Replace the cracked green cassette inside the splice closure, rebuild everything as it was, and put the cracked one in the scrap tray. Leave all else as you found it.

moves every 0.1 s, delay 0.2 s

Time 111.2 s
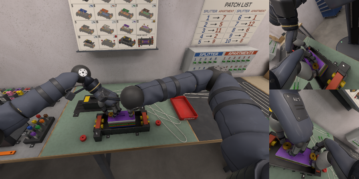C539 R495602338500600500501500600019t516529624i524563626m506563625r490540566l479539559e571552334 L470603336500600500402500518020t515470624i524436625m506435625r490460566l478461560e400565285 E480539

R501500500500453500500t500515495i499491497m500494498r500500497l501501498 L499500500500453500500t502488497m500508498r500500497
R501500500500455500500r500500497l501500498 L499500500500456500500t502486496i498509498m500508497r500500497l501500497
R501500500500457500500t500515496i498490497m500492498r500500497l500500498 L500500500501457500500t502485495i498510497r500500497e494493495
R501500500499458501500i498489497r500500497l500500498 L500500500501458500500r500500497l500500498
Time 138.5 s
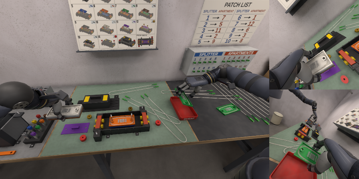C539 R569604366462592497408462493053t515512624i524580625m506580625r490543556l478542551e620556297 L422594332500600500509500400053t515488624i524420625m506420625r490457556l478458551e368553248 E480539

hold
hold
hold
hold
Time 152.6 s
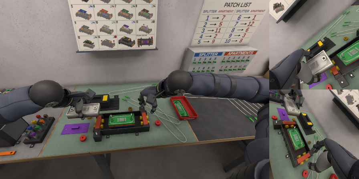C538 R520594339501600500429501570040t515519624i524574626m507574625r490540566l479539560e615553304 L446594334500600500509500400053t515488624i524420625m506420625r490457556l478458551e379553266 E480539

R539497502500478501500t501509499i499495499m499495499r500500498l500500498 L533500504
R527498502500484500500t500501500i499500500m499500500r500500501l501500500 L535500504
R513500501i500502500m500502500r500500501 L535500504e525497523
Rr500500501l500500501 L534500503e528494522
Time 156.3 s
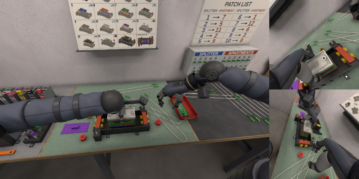C538 R538592340499600500409499542038t515521624i524574625m506574625r490540566l478539560e626553287 L483607338500600500509500400053t515488624i524420625m506420625r490457556l478458551e407556290 E480539

L500508499t500495500i500502500m500502500
L500508499t500501500i500499500m500499500
L499505500t500502500i500498500m500498500
Lt500503500i500497500m500497500
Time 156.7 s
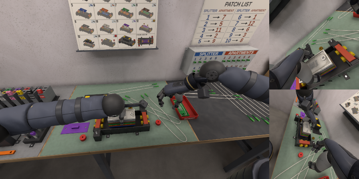C538 R538592340499600500409499542038t515521624i524574625m506574625r490540566l478539560e626553287 L483610337500600500509500400054t515489624i524420625m506420626r490457556l478458551e407559289 E480539

Lt500504500i500496500m500496500
Lt500504500i500495500m500495500r500502503l501502502
Lt500502500r500501503l500501503
Lr500502507l501502505
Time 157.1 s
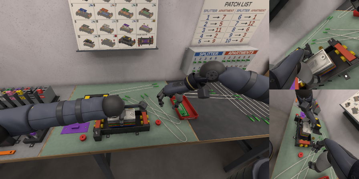C538 R538592340499600500409499542038t515521624i524574625m506574625r490540566l478539560e626553287 L483611338500600500509500400062t515493624i524416625m507416625r490457556l478458551e407559289 E480539

Lr500500504l500501503
Li499500500r500500504l501502503
Lt500499500r500500502l501501503
Lr500500502
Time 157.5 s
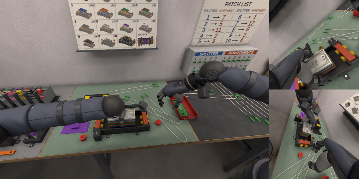C538 R538592340500600500409499542038t515521624i524574625m506574625r490540566l478539560e626553287 L483611338500600500509500400066t515494624i524413625m507413625r490459562l478460556e407559289 E480539

Lr500500502
Lt500495500i500504500m500504500r500501502l500499502
Lt500499500i500506500m500507500
Lt500494500i500502500m500503500r500501500l500499500
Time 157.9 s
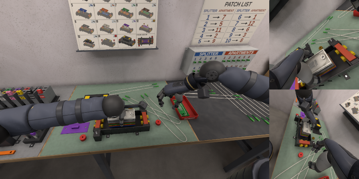C538 R538592340499600500409499542038t515521624i524574625m506574625r490540566l478539560e626553287 L483611338500600500509500400065t515493624i523413625m507413625r490459565l479461559e407559289 E480539

Lt500497500i500502500m500503500r499500500l500501500
Lt500495500i500505500m500505500
Lt500501500i500505500m500502500
Lt500499500i501500500
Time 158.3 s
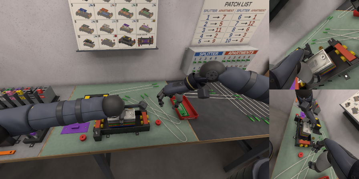C538 R538592340499600500409499542038t515521624i524574625m506574625r490540566l478539560e626553287 L483611338500600500509500400057t515489624i523417625m507418626r490460566l479461559e407559289 E480539

Lt500491500i500501500m500502499r501500499l500499499
Lt501484499i500504500m500506499r501500497l501499498
Lt501480498i499508499m500508498l501499497
Lt501482498i499509499m499509498r500500497
Li499510499m499511498r500500497l501500497
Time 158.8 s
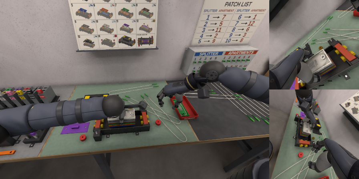C538 R538592340499600500409499542038t515521624i524574625m506574625r490540566l478539560e626553287 L483611338500600500509500400054t515488624i524419626m507419625r490460565l478461559e407559289 E480539

hold
Lt501482497m500510498r500500497l500500498
Lm500509498r500500497l500500498
L500496500
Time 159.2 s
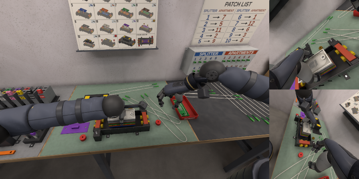C538 R538592340499600500409499542038t515521624i524574625m506574625r490540566l478539560e626553287 L483611338500600500509500400053t515488625i524420625m506420625r491460561l479461555e407559289 E480539

L500492500r499499498l500499498
L500491499
L500492499
L500495501r500499499l500499499
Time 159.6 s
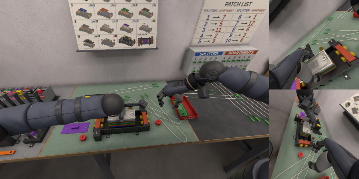C538 R538592340500600500409499542038t515521624i524574625m506574625r490540566l478539560e626553287 L483609338500600500509500400053t515487624i524420625m506420625r490460558l479460553e407559289 E480539

L500498502
L501500501
L502500500i499508499r500499499l500499499
L501501499
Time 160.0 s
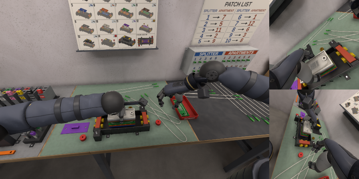C538 R538592340500600500409499542038t515521624i524574625m506574625r490540566l478539560e626553287 L483608338500600500509500400053t515488624i524420625m506420625r490459557l478459552e407558289 E480539

L501501498
L500501498
L499500498
L498500499
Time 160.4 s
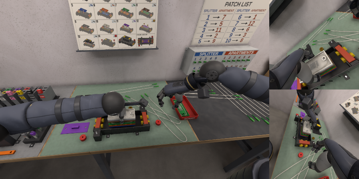C538 R538592340500600500409499542038t515521624i524574625m506574625r490540566l478539560e626553287 L483608337500600500509500400053t514488624i523420625m506420625r490458556l478458551e407558289 E480539

L498501500
L498501501
hold
L500500502
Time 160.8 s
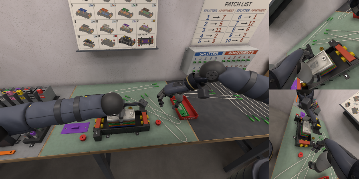C538 R538592340499600500409499542038t515521624i524574625m506574625r490540566l478539560e626553287 L483608337500600500509500400053t515487624i523419625m506419625r490458556l478458551e407558289 E480539

L501500502
L502501501
L502501500
L501501499
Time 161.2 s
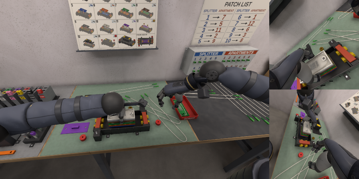C538 R538592340500600500409499542038t515521624i524574625m506574625r490540566l478539560e626553287 L483609338500600499509500400053t515488624i523420625m506420625r490458556l478458551e407558289 E480539

L501501498t501486499i500506500m500507499r500499500
L500504498t501495500i500502500m500502500
L499507499t500501500i500499500m500499500r500501500
L499505500t500502500i500498500m500498500r500501500
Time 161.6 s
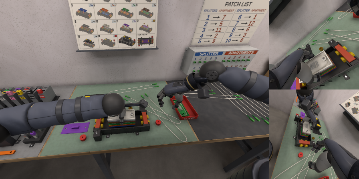C538 R538592340500600500409499542038t515521624i524574625m506574625r490540566l478539560e626553287 L483609337500600500509500400054t514488624i523419626m506419625r490457556l478458551e407559289 E480539

Lt500503500i500497500m500497500
Lt500504500i500496500m500496500
Lt500504500i500496500m500496500r500500503l501502502
Lt500502500r500501504l500501503
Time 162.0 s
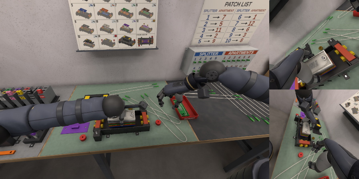C538 R538592340499600500409499542038t515521624i524574625m506574625r490540566l478539560e626553287 L483611337500600500509500400060t515491624i523416626m506416625r490458556l478458551e407560289 E480539

Lr500501507l500501504
Ll500501503
Lr500501504l501502504
Lr500500502
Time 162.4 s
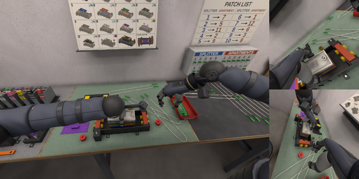C538 R538592340499600500409499542038t515521624i524574625m506574625r490540566l478539560e626553287 L483611337500600500509500400065t514493624i523414626m506413625r490459562l478459554e407560289 E480539

Lr500500502l501501503
L500499500
L500494500500500503500r500500501
L501489500500500505500l500500501
L502487499500500505500
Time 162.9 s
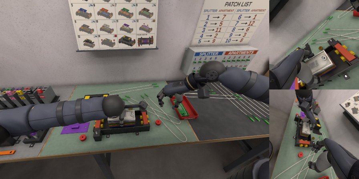C538 R538592340500600500409499542038t515521624i524574625m506574625r490540566l478539560e626553287 L483611337500600500509500400065t514493624i523414626m506413625r490460565l479461559e407560289 E480539

L502488499499499505500t501495500i500503500m500504500e510486505
L501492500t501494500i500506500m500507500
L500497500500500501500i500502500m500503500
Li500502500m500503500
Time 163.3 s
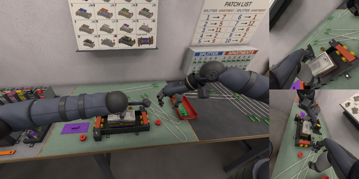C538 R538592340499600500409499542038t515521624i524574625m506574625r490540566l478539560e626553287 L483606337492600499510500401064t515493624i523414626m506414625r490460566l479461559e411555291 E480539

Lt500501500i500505500m500501500
Li500505500m500501500
L500500500t500499500i500499500
Lt500492499i500502499m500504499l500499499
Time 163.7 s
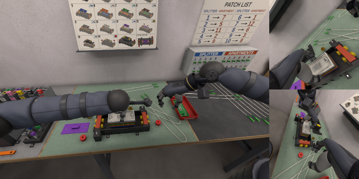C538 R538592340500600500409499542038t515521624i524574625m506574625r490540566l478539560e626553287 L483606337492600499510500401056t515489624i524419626m506418626r490460566l479461559e411554291 E480539

Lt500485499i500505500m500507499r500500497l500500498
Lt501481498i499509499m500509498l501500497
Lt501483498l501499497
Lt501483498i499510499m500510498r500500497l501499497
Lt501488499i500507499m500507499
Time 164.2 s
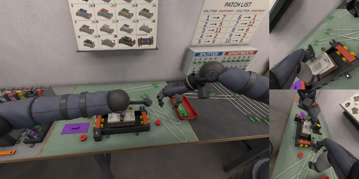C538 R538592340499600500409499542038t515521624i524574625m506574625r490540566l478539560e626553287 L483606337492600499510500401052t515486624i524419625m506420625r490460563l479461557e411554291 E480539

Lt501494500i500504500m500503500r500500497l500500498
Lt501496500r499499498l500499499
Lt501495500i500503500m500503500
hold
Lt501494499m500504499r500499499l500500499
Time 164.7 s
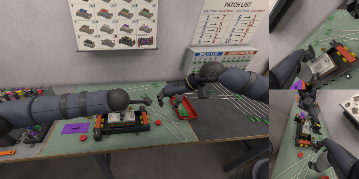C538 R538592340499600500409499542038t515521624i524574625m506574625r490540566l478539560e626553287 L483605338492600499510500401044t515481624i523422625m507423625r490459559l479459554e411554292 E480539

Lt501493499i500504500r500499498
Lt501496500i500503500m500503500l500499498
Lt501498500i500502500m500502500
Lt500499500i500501500m500501500l501500500
Lt501500500r500500501l500501501
L499502500t500501500i500500499m499500500r500501502l500501502
L497490499r500501503l500501503
L492478499t500499500i500501500m500501500r500501503
L475477497500500499500t501493499i500505500m500505499
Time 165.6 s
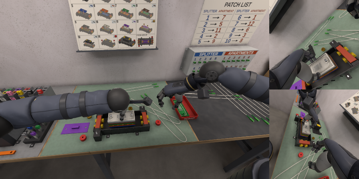C538 R538592340499600500409499542038t515521624i524574625m506574625r490540566l478539560e626553287 L483604338491600499510500401044t515482624i524422625m506423625r490459559l478459553e411554291 E480539

L456485495500501498500t501492499r500499500l501500500
L455493496t500496500i500506500m500504500r500501505l501501504e461497476
L476499498500500499500t499499501m500503501r500501505
Lt499499501i500503501m500503501
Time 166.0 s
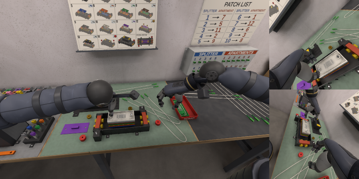C538 R538592340499600500409499542038t515521624i524574625m506574625r490540566l478539560e625553287 L470596336493600499509500400034t516476623i524427625m506427624r490459561l479460555e401551286 E480539

Li500504500m500504500
Lt500496499i500502500m500502499
Lt500499500m500501500
Lt500496499i500501500m500501500
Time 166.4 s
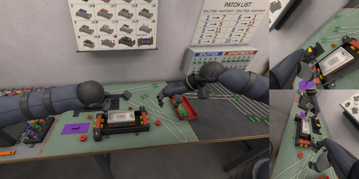C538 R538593340499600500409499542038t515521624i524574625m506574625r490540566l478539560e625553287 L466597336493600499509500400028t515475624i524431625m506431625r490460566l479461559e395551282 E480539

L489499499t501491498i500505499m500504499r500500498l500500498
L476498498500500499500t500501500i500500501m501500500r500500499l500500499
L458500496500500498500i500500501m500500501r500499500l500500501
L443503494500501497500r500500501
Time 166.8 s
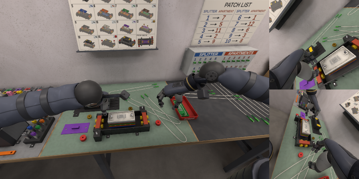C539 R538593340499600500409499542038t515521624i524574625m506574625r490540566l478539560e625553286 L461596336494600499510500400019t516468623i524434625m506434624r490460565l479461558e391551279 E480539

L435506493500501497500e456507450
L435507493501500497500e462503448
L444516494501500498500i500500499
L456528495500501498500
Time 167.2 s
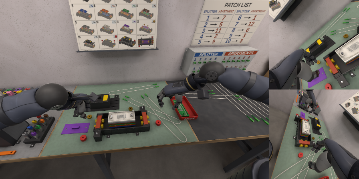C538 R538593340499600500409499542038t515521624i524574625m506574625r490540566l478539560e626553287 L439598334498600500509500400026t515474624i524433626m506433626r490460566l479461560e378554265 E480539

L472534498
L488532500
L498521500
L501508500
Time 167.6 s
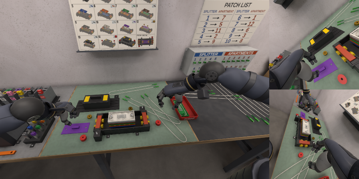C538 R538593340500600500409499542038t515521624i524574625m506574625r490540566l478539560e626553287 L422612332500600500508500400026t515474624i524433625m506433626r490460566l479461560e369560248 E480539

hold
hold
hold
L500512500
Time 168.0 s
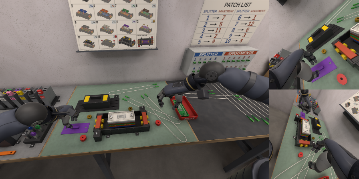C538 R538593340499600500409499542038t515521624i524574625m506574625r490540566l478539560e626553287 L422614332500600500508500400026t515474624i524433625m506433626r490460566l479461560e368561248 E480539

L501523500500499500500t500497500i500503500m500505499
L501522500t500496500i500504500
L500515501m500505499
L500508500t500496500i500504500m500504500
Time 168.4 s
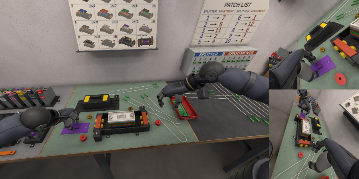C538 R538593340499600500409499542038t515521624i524574625m506574625r490540566l478539560e626553287 L422620332500600500509500400023t515472624i524434625m506435625r490460566l479461560e369564248 E480539

Li500504500m500504500
Lt500497500i500504500m500504500
L500500500t500497500i500504500m500504500
Lt500497500i500504500m500504500
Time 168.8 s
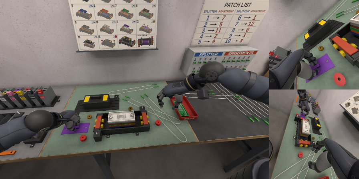C538 R538593340500600500409499542038t515521624i524574625m506574625r490540566l478539560e626553287 L422623332500600500509500400014t515468624i524439625m506440625r490460566l479461560e369566248 E480539

Lt500501500i500504500m500499500
Li500505500
Lt500494498i499502499m500503499l500500499
L500498500t501486496i499503498m500507498r500500497l500500497
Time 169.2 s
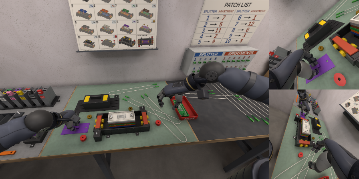C538 R538593340499600500409499542038t515521624i524574625m506574625r490540566l478539560e626553287 L422623332500600500509500400011t515468624i524443626m506442625r490460566l479461560e369566248 E480539

L500486500t502480494i498505497m500509497l501500497e499490501
L500472500t502483494i499507497r500500497
L500462500t501484495m499508496r500500497l501499497
L501458500t501485495i499508497r500500497
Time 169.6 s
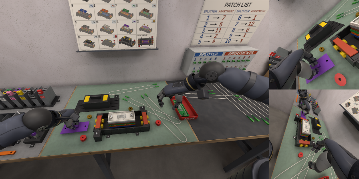C538 R538593340500600500409500542038t515521624i524574625m506574625r490540566l478539560e626553287 L423619332500600500509500400007t515465624i523443625m506443625r490460563l479461557e369564249 E480539

L505457500r500500497
L513461501r500500497l500500498
L532473503e512485526
L550486505r500499497l500500498e521488538
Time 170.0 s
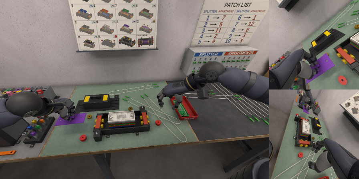C538 R538593340500600500409500542038t515521624i524574625m506574625r490540566l478539560e626553287 L425599332500600500509500400007t515465624i524443625m506443625r490460560l479460554e369555251 E480539

L559495506e529492545
L562498507
L562499506r499499499l500499499
L561499506
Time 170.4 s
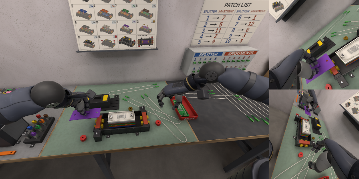C538 R538593340500600500409500542038t515521624i524574625m506574625r490540566l478539560e626553287 L446595334500600500509500400007t515465624i524443625m506443625r491459557l479460552e377552264 E480539

L560500505e546495538
L557500505r500498499l500499499
L542505504
L525509502
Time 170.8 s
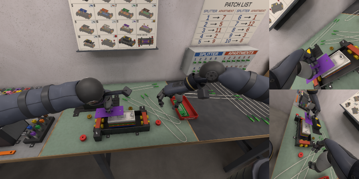C538 R538592340500600500409500542038t515521624i524574625m506574625r490540566l478539560e626553287 L473594337500600500509500400007t515465624i524443625m506443625r490459557l478459552e396550283 E480539

L510507500
hold
L499500500500499500500
hold
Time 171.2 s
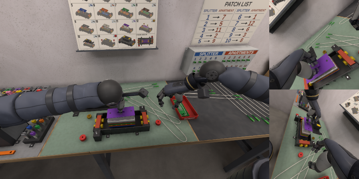C538 R538592340500600500409499542038t515521624i524574625m506574625r490540566l478539560e626553287 L483597338500600500509500400007t515465624i524443625m506443625r490457556l478458551e407551289 E480539

hold
hold
hold
L500503500501502500500
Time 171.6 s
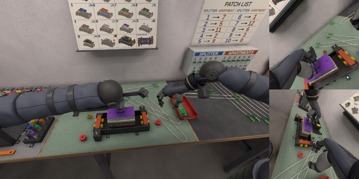C538 R538592340499600500409499542038t515521624i524574625m506574625r490540566l478539560e625553287 L482597338500600500510500400007t515465624i524443625m506443625r490457556l478458551e407551289 E480539

L500507500501504500500
L500508499
L500507499
L500505500
